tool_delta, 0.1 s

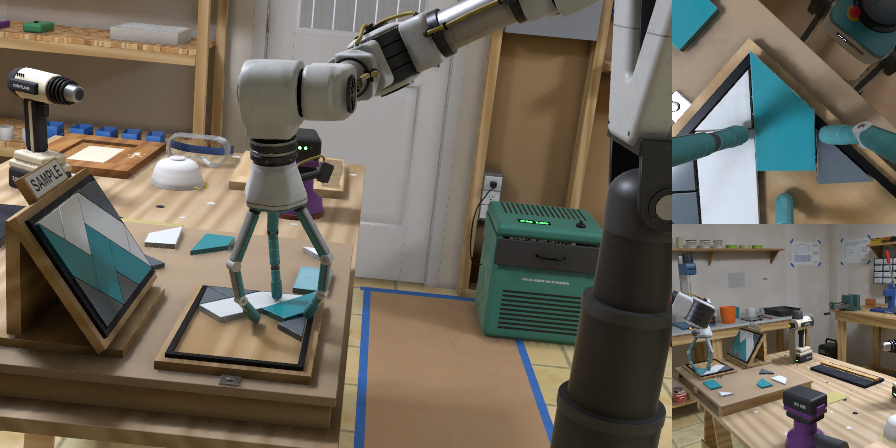R -35 458 1169, 10 99 8, 16 7 -98, 67, tips 0 -40 199, 34 20 200, -34 20 200. Base. Camera 534, 2 28 96, 100 -9 0

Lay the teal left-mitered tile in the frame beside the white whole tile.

R501499490500499500499t500500501i500500500m500500500 B500500500
